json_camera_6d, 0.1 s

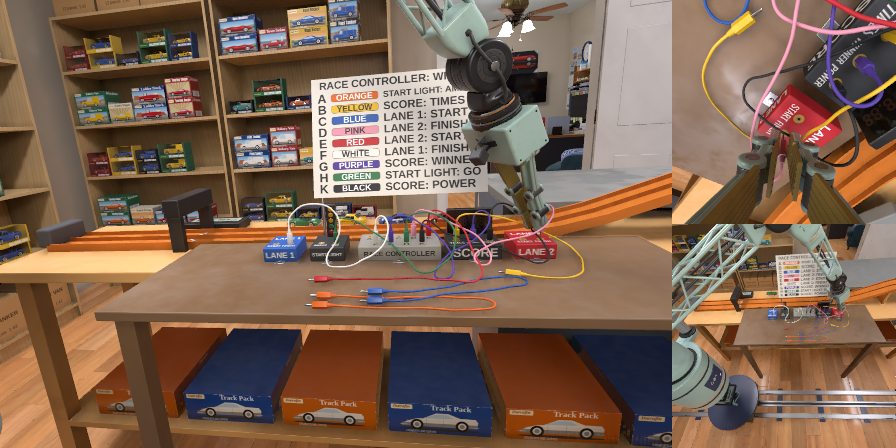R 411 -13 818, 49 77 41, -37 -25 90, 11. Base. Camera 303, -7 -97 -25
{"arm": {"position": [0.411, -0.013, 0.818], "rotation": [-0.789, 0.593, -0.158, -0.365, -0.246, 0.898], "gripper": 0.011}, "base": [0.000, 0.000, 0.000]}

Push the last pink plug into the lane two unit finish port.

{"arm": {"position": [0.412, -0.005, 0.819], "rotation": [-0.789, 0.593, -0.159, -0.365, -0.244, 0.898], "gripper": 0.000}, "base": [0.000, 0.000, 0.000]}
